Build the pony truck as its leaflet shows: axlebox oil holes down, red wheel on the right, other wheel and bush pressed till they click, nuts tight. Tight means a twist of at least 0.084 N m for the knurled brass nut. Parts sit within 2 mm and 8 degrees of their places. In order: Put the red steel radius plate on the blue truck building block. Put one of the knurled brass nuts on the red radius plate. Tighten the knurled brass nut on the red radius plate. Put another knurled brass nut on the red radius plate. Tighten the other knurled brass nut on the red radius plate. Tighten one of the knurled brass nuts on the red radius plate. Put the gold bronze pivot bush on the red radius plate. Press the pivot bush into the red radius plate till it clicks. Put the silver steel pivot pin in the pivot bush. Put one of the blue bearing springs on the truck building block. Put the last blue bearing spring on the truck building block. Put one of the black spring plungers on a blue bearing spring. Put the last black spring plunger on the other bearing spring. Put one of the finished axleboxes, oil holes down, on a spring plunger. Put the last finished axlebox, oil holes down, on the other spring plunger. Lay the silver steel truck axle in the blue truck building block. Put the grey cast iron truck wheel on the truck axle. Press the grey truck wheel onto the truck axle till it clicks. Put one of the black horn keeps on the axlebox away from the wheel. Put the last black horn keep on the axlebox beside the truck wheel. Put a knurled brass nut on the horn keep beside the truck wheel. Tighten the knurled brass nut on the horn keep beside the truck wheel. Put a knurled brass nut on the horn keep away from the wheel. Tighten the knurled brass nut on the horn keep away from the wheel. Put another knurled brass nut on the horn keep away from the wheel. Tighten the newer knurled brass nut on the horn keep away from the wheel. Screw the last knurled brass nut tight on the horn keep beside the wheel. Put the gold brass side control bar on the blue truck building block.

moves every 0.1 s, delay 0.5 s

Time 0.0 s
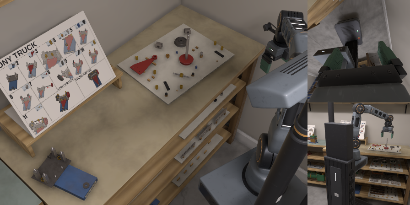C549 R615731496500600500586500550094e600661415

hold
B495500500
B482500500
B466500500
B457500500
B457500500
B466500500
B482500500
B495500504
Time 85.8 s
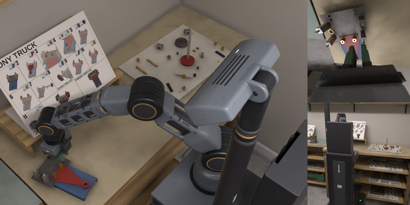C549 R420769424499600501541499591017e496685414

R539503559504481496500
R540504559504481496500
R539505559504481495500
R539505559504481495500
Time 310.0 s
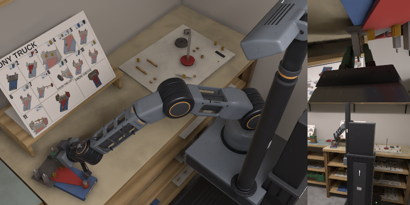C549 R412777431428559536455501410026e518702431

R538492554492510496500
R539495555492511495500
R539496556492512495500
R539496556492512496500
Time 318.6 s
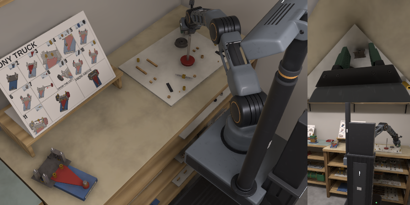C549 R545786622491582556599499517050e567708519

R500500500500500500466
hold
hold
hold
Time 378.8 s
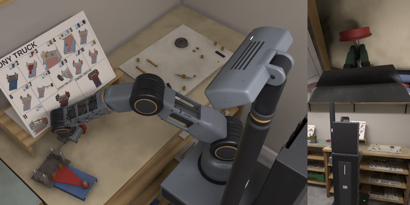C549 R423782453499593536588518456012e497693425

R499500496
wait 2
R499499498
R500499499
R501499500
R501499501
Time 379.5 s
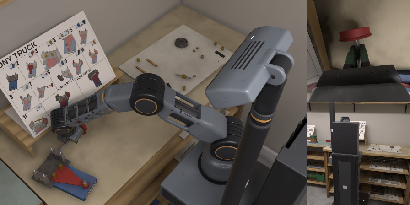C549 R423783453499593536588518456012e497693425

R501499502
hold
hold
hold
hold
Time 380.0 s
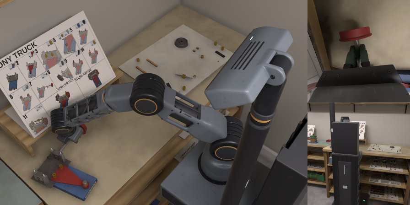C549 R423783453499593536588518456012e497693425

R500498499
R499498497
R498498496
R499499496
R499499497
hold
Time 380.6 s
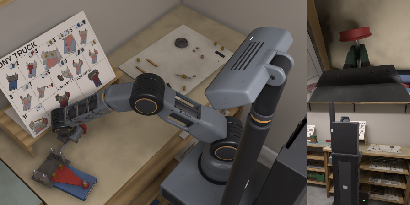C549 R423783453499593536588518456012e497693425

R499499497
hold
hold
R499499498
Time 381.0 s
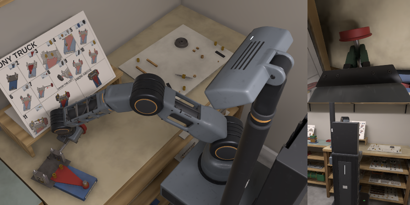C549 R423782453499593536588518456012e497693425

R500499499
R501499501
R501499502
R501499502
hold
R501498501
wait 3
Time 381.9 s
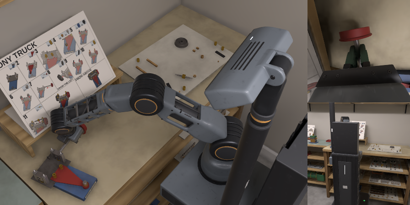C549 R423782453499593536588518456012e497693425

R500500499
hold
R499500498
R499501497
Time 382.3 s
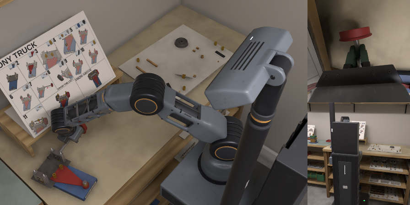C549 R424782453499593536588518457012e497693425

R499501496
R499500497
R499500496
hold
hold
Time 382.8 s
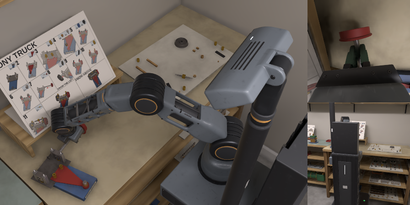C549 R423783453499593536588518456012e497693425

R499500498
R500500499
R501500500
R501500501
R501500502
R501500502
hold
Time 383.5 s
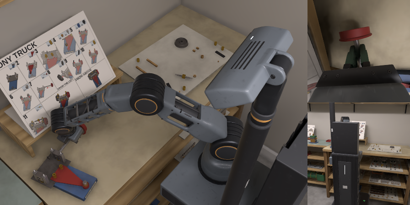C549 R423783453499593536588518456012e497693425

hold
R501499500
hold
R500498498
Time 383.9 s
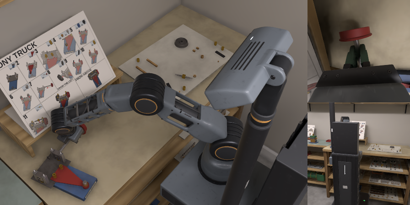C549 R423783453498594535588518456012e497693425

R500498496
R499499496
R499499497
R499499497
R499499496
hold
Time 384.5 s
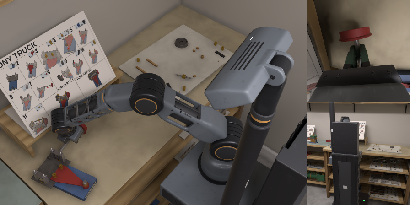C549 R423782453499593536588518456012e497693425

hold
R500499498
R500499499
R501499500
R502499501
R502499502
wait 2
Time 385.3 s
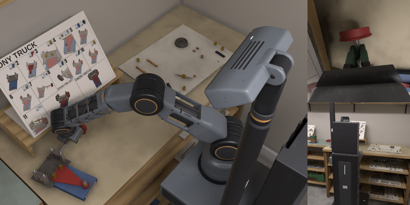C549 R423782453499593536588518456012e497693425

hold
R500499500
R499499500
R498499499
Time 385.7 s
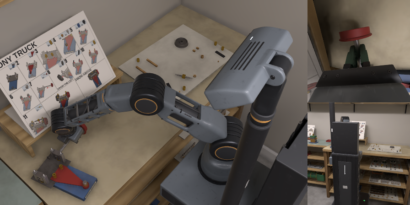C549 R424782453499593536588518456012e497693425

R498499497
R498499497
R498499497
hold
R498499497
hold
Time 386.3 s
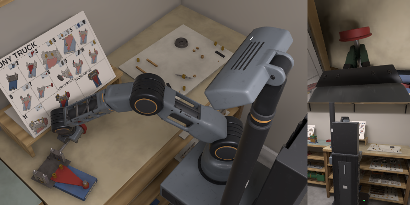C549 R423782453499593536588518457012e497693425

hold
R499499498
R499499499
R500499501
R501499502
hold
R501499502
hold
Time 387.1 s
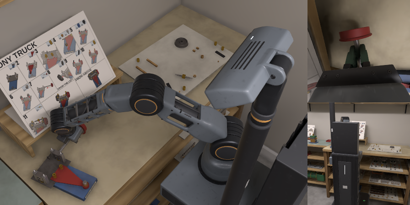C549 R423782453499593536588518457012e497694425

hold
hold
R500499499
R501499498
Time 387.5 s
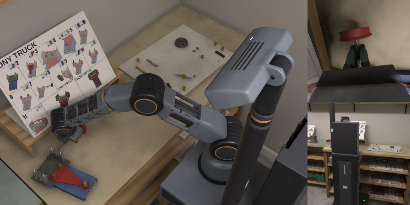C549 R423783453499593536588518457012e497693425

R500500497
R500500496
R500500497
R499500497
R499500496
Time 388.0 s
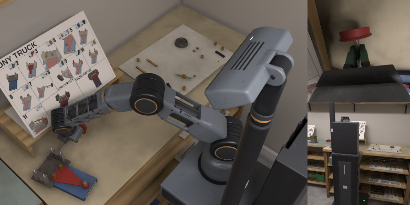C549 R423783453499593536588518457012e497693426

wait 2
R500500498
R500500499
R501500500
R502500501
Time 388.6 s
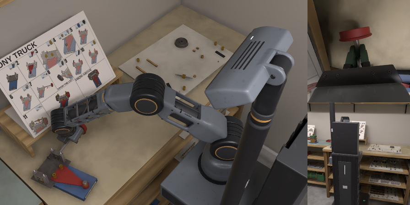C549 R423783453499593536588518456012e497693425

R502500501
R502499502
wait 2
R500500500
R499500499
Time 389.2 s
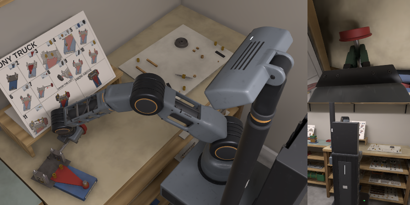C549 R423783453498593536588518456012e497693425

R498500498
R497500497
R498499497
hold
hold
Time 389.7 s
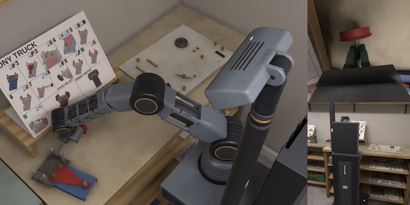C549 R424783453499593536588518456012e497693426

hold
R499500500
R500500501
R501500502
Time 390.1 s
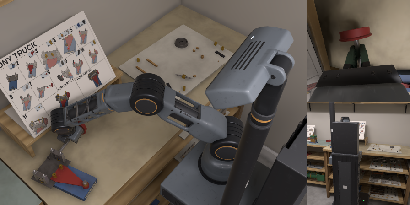C549 R423783453499593536588518457012e497694425

hold
R501499502
hold
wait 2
R500498499
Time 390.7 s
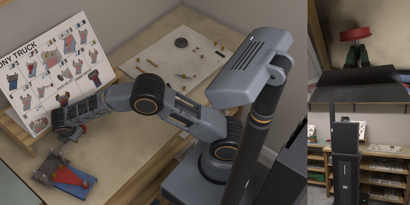C549 R423783453498594535588518457012e497693426

R500497498
R499497497
R499497497
R499498497
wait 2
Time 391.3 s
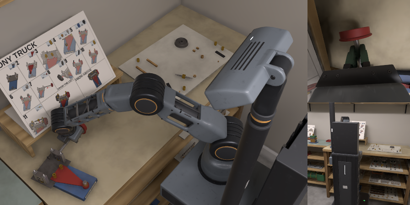C549 R423783453499593536588518457012e497693426

hold
R499498497
R498499494
R495499490
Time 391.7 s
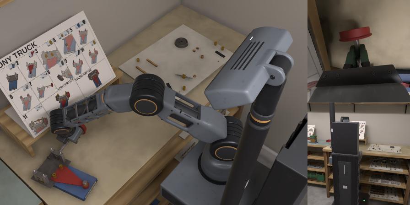C549 R423782452499593536588518457012e497693425

R494499487
R493499485
R493500485
R493500485
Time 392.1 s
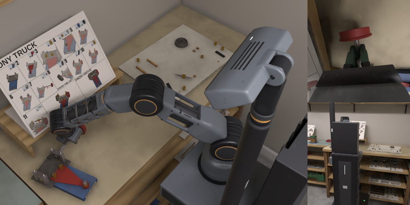C549 R423782452499593536588518457012e496694425

R493501486
R495501489
R497501492
hold
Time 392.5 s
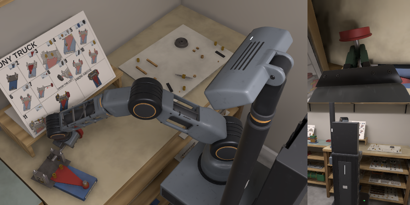C549 R420782447499593536588518456012e495695422

hold
R500501500
hold
R500502500500500500512
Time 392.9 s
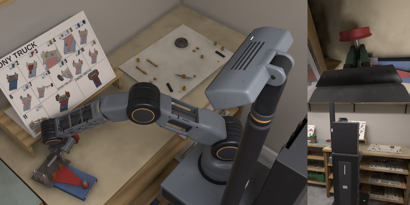C549 R417782441499593536588518456012e494697420

hold
R500502500501500499500
hold
hold
hold
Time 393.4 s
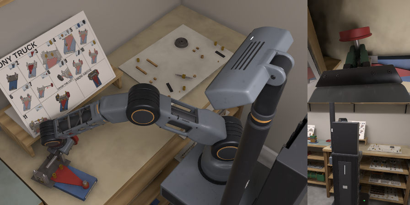C549 R417782440498593536588518456012e493698419

hold
hold
R501495501
R500488500
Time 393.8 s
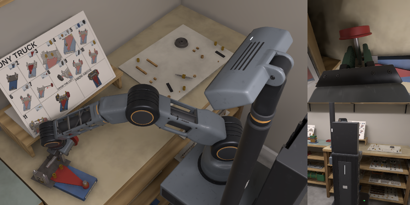C549 R417783440499593536588518456024e493698419

R500477499498500500500
R499469497496500500500
R495466489490499500500
R491470478484499499500
R486486469481499499500
